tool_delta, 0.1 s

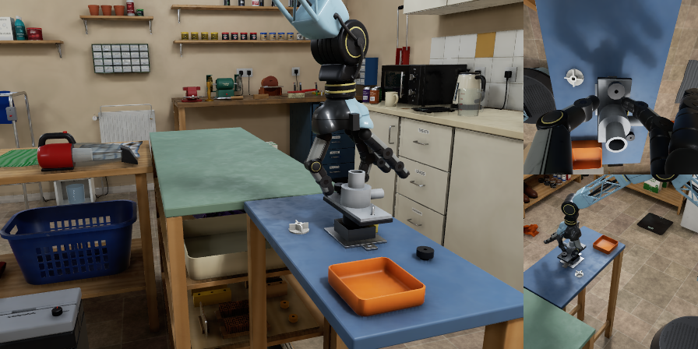R 162 242 846, 6 100 3, 96 -6 27, 36, tips 0 -31 176, 30 122 160, 0 28 178, -30 124 157. Camera 1204, 0 25 97, 100 2 0

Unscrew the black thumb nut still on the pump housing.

R523495499500500500499t500502499i500504496m500500500r500500500
